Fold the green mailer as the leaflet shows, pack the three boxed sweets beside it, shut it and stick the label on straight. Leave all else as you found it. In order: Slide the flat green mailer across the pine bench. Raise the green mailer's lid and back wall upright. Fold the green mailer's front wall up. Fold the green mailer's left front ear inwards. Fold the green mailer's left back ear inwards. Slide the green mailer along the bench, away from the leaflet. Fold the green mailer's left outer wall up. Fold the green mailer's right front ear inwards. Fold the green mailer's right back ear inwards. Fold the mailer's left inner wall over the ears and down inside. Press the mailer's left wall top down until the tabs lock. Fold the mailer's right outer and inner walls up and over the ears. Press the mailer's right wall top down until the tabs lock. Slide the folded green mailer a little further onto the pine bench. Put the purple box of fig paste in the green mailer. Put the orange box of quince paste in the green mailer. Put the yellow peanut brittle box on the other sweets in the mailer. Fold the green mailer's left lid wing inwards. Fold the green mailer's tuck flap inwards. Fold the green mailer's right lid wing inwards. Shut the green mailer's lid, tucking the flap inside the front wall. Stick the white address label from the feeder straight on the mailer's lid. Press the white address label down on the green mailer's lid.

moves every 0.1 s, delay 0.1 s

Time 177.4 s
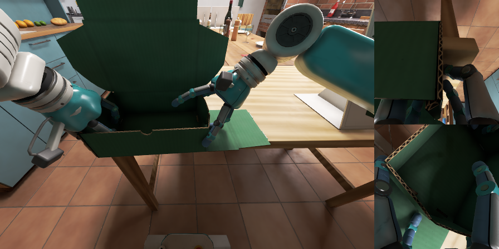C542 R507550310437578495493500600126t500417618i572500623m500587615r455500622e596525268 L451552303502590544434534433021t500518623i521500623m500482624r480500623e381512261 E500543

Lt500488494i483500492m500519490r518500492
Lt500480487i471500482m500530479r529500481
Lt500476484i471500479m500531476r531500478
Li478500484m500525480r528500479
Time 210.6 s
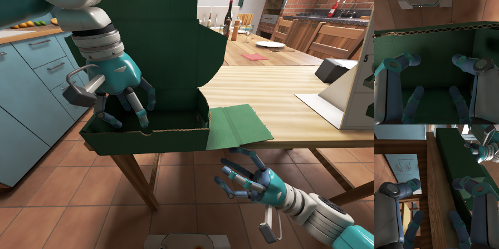C542 R524571288412483544542430558066t500460623i540500623m500540623r460500623e587544204 L470547305504600505428506430066t500540623i540500623m500461623r460500623e398503281 E500543

L502518499497498502500
L500513499
L500511500
L500510500
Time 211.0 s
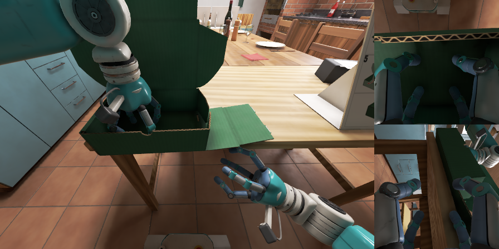C542 R524571288412483544542430558066t500460623i540500623m500540623r460500623e587544204 L470556305500600500431500428066t500540623i540500623m500461623r460500623e403507281 E500543

L500508499
L500507499
hold
Li500500501
hold
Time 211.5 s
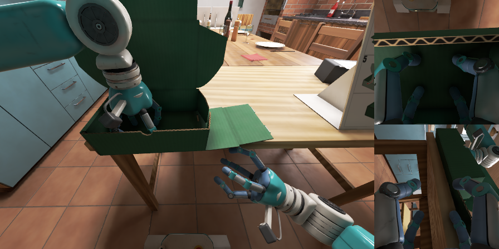C542 R524571288412483544542430558066t500460623i540500623m500540623r460500623e587544204 L471557306500600500431501428065t500540623i540500622m500461623r460500623e403508281 E500543

Lm500499501r500500501
L500507499500501500500
L500507498500502500500
L499507498499503500500m500498501
L499507497499503500500r500500501
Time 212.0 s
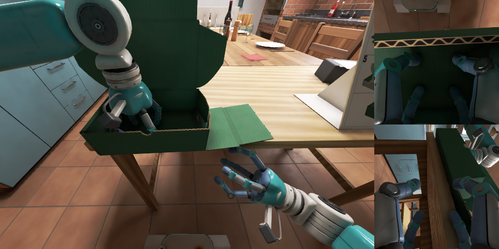C542 R524571288412483544542430558066t500460623i540500623m500540623r460500623e587544204 L471557306501600501430501429065t500540623i539500623m500461623r460500623e402507281 E500543

L499507497499503500500i500500501
L499507497499503501500
L499507497
L499507497499502500500i501500501
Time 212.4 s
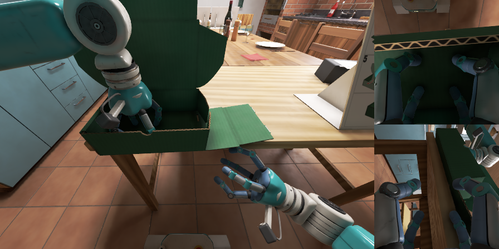C542 R524571288412483544542430558066t500460623i540500623m500540623r460500623e587544204 L471557305501600501428501431066t500540623i539500623m500460623r460500623e402507281 E500543

hold
hold
R507490501498497496500 Li502500502
R514481501496494492500 Lm500499500
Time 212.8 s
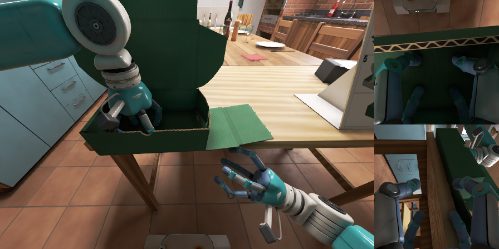C542 R524571288412484544542430558066t500460623i540500623m500540623r460500623e587544204 L471557305501600501428501431066t500539623i539500623m500460623r460500623e402507281 E500543

R512475500495493488500 Lr501500501
R506471499495492486500e550482510
R503471499496492486500 Li504500501
R503474500498491486500 Lm500501500r502500501
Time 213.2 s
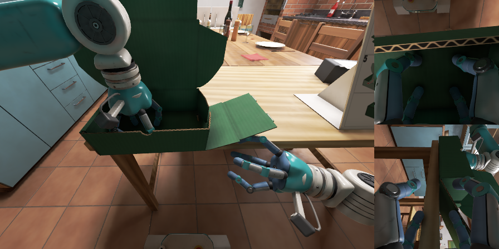C542 R528560288406504534521429567065t500460623i540500623m500538623r460500623e605539206 L471557305501600501427501431067t500540623i538500623m500459623r459500623e402507281 E500543

R501477502501489486500m500503500
R500481504504488487500m500504500 Li505500501
R499482505505488488500m500505500 Lr502500501
R498482506505488488500
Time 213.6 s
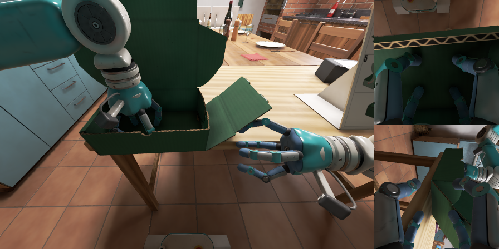C542 R529552289405523519495425566064t500460623i540500623m500537623r461500623e621529219 L471557305501600501427501431067t500540623i538500623m500460623r460500623e402507281 E500543

R496482511505487489500m500505500 Li505500501
R493482515506486490500 Lm500501499r503500500
R490482519505487490500 Li506500501
R487482519503490491500
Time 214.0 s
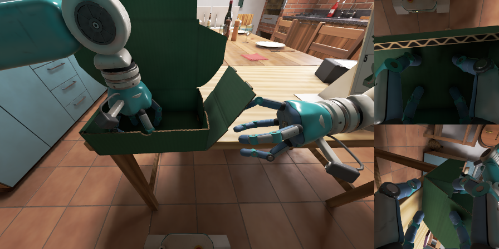C542 R526544295408539501468423555066t500460623i540500623m500539623r461500623e625520242 L471557305501600501427501431065t500540623i539500623m500461623r460500623e402507281 E500543

R483483519498495494500m500504501
R480485518492500496500 Lm500500501
R478487517491503494500
R477489515492504492500 Li506500502r503500501
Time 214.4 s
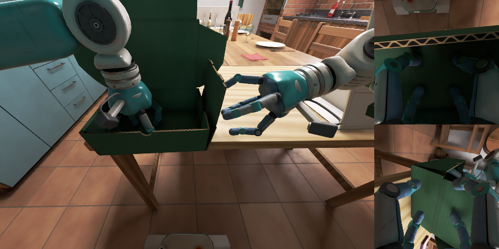C542 R519538302411546496460429559068t500460623i540500623m500541623r461500623e621518254 L471557305501600500427501431066t500540623i539500623m500461623r460500623e402507281 E500543

R476493511493505488500m500501500
R477497507495506485500
R483501504498505484500 Li507500501m500499500
R488504502501503483500m500499500
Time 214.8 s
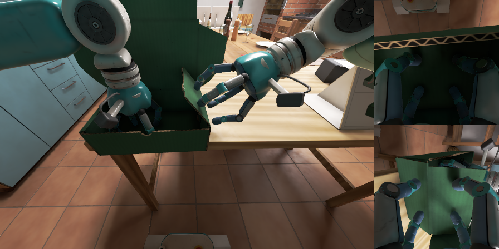C542 R510537306423564498452444567068t500460623i539500622m500542623r461500623e612511271 L471557305501600501427501431066t500540623i539500623m500461623r460500623e402507281 E500543

R492505501502501482500i501500501m500498500
R494505501502501481500
R495506500502501481500
R495505500502501483500
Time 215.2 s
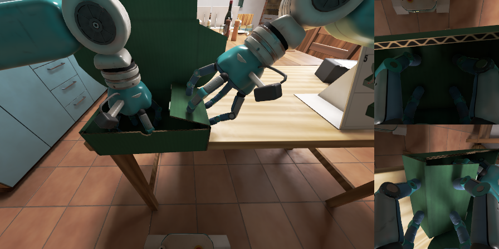C542 R507539307444583502439457566067t500460623i541500623m500540623r461500623e604505281 L471557305501600501427501431066t500540623i539500623m500460623r460500623e402507281 E500543

R497503500501501489500i499500501
Li507500502
hold
hold
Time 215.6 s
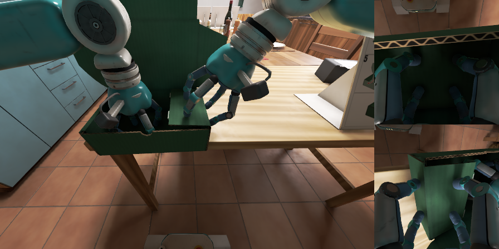C542 R507540307452587503436462567067t500460623i541500624m500540623r461500623e601503284 L471557305501600501427501431066t500540623i539500623m500460623r460500623e402507281 E500543

R500503500502500495500t500505500i495500500m500496500r504500500
R500506499504501490500i494500500m500495500r505500500
R500508499505501489500t500506500m500495500r505500500
R500507500505501489500t500500499m500495500r506500500 Li508500501
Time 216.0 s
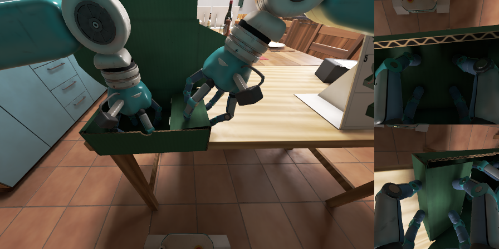C542 R507542307460591507433466566060t500464623i540500624m500537623r464500623e599502286 L471557305501600501427501431066t500540623i539500623m500460623r461500623e402507281 E500543

R500507500505501489500t500498500i494500500m500495500r506500500
R499507500505501490500i494500499m500495500r506500500
R499508500504501491500t500499500i494500499m500495500r506500500
R500509500505502490500i494500500m500495500r501500500 Lr502500501
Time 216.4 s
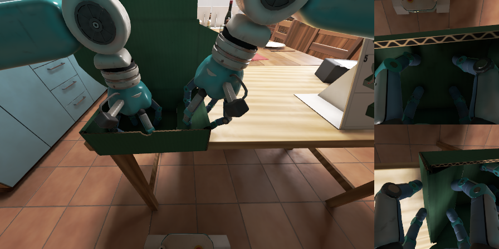C542 R507545307474596514429471564056t500463623i537500624m500532623r469500624e593500289 L470557305501600501427501431066t500540623i540500623m500460623r461500623e402507281 E500543

R500511499508502490500i499500500m500494500
R501511499511502490500m500495500 Lr501500501
R501510499512502491500m500494500r499500500
R502509500512501493500t500505499i491500498m500492497r509500497
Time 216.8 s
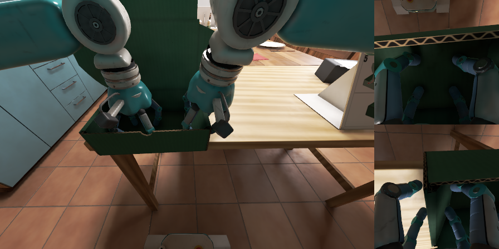C542 R508549307489595528427473563051t500463623i536500623m500527624r470500624e587500291 L471557305501600501427501431066t500540623i540500623m500460623r461500623e402507281 E500543

R502507499511501496500t500507498i488500497m500490496r511500496e495501501
R503504498510501498500t500508498i487500497m500489496r512500496
R503501498507500499500t500507499i489500497m500489496r510500497
R504501499t500506499i489500497m500488496r510500497
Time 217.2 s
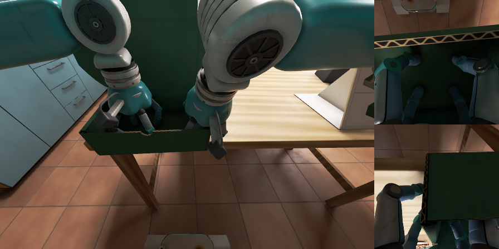C542 R508551307493590543426466559039t500470621i529500622m500523622r477500621e584500291 L471557305501600501427501431066t500540623i540500623m500460623r461500623e402507281 E500543

R505501500i488500496m500488495r511500496 Li507500502
R505501500t500503499i486500496m500487495r512500496
R506501500t500503499i485500495m500485494r513500495 Lr500500501
Rt500503499i484500495m500484493r514500494 Lr499500500
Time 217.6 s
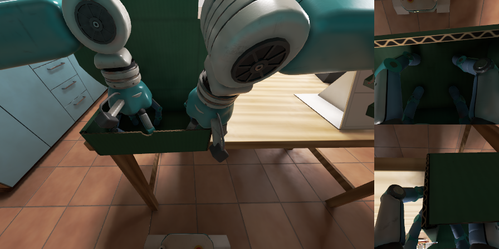C542 R509551307493589544426465558033t500475620i529500622m500522622r478500622e584500291 L471557305501600501427501431066t500540623i540500623m500460623r461500623e402507281 E500543

Rt500504499i483500494m500483492r515500493
R504501501499501499500i482500493m500482491r516500492
Rt500504498i480500492m500481490r517500491 Lr498500501
Rt500505498i480500492m500479490r519500491 Li506500501
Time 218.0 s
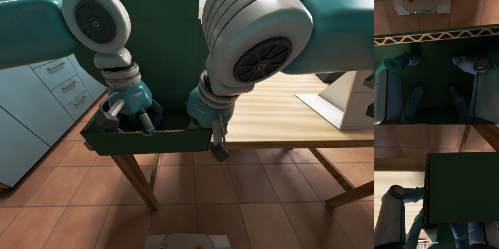C542 R509551307493590544427465559031t500477620i528500622m500522622r479500621e585500291 L471557305502600500427501431066t500540623i541500623m500460623r462500623e402507281 E500543

Ri479500491m500479489r519500490
Rt500506497i478500490m500478488r520500489 Li505500501r497500501
Rt500507497i477500490m500477488r521500489
Rt500508497i476500489m500476487r522500488
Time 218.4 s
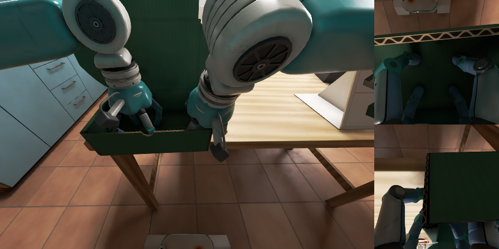C542 R509551307493590544427465559030t500478619i526500621m500521622r479500621e585500291 L471557305501600500427501431066t500540623i541500623m500460623r462500623e402507281 E500543

Rt500507497i477500489m500476486r523500487 Lr496500501
R503501499t500507497i479500489m500476486r523500487
Rt500507496m500477486r523500486 Li504500501
Rt500506497i486500493r522500486 Lm500501500
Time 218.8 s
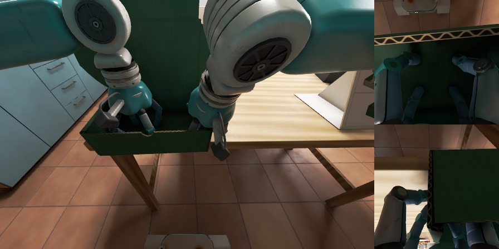C542 R510552307494590544427466559014t500483617i512500616m500511618r486500619e585500291 L471557305501600500427501432066t500540623i541500623m500460623r462500623e402507281 E500543

Rt500510496i484500491m500477486r526500484 Lt500497500i501500501m500503500r500500501
Ri482500491m500476485 L498503498t500495500i496500500m500505500r504500501
Rt500510495i482500489m500475483r528500482 L498497497i495500500
Ri482500488m500475482 L498489498t500495500i495500500m500505500r505500500
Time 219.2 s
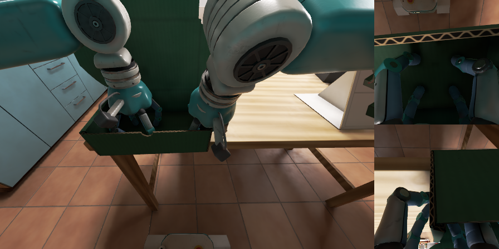C542 R510551307494590544427466559012t500486618i511500617m500511619r485500620e585500291 L471557305501600500427501432060t500537623i540500623m500463623r462500623e402507281 E500543

L500481500t500495500i495500500m500505500r506500500
L505477501502506499500t500495500i495500500m500505500r506500500
L511477502504513498500t500495500i495500500m500505500r505500500
L514478504505516498500t500495500i495500500m500505500r506500500
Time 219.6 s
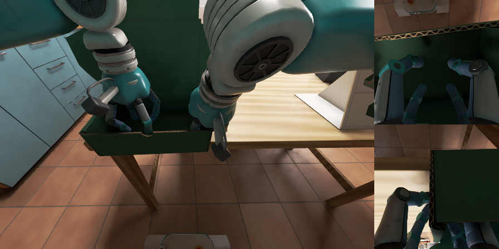C542 R510551307494590544427466559012t500486618i511500617m500511619r485500620e585500291 L472549305502600502423502437049t500531623i534500623m500468623r469500623e402504282 E500543

L514479505505516498500t500495500i495500500m500505500r506500500
L514481504504516497500t500495500i495500500m500505500r506500500
L514483504504517497500t500495500i495500500m500505500r506500500
L513484504505517497500t500495500i495500500m500505500r506500500
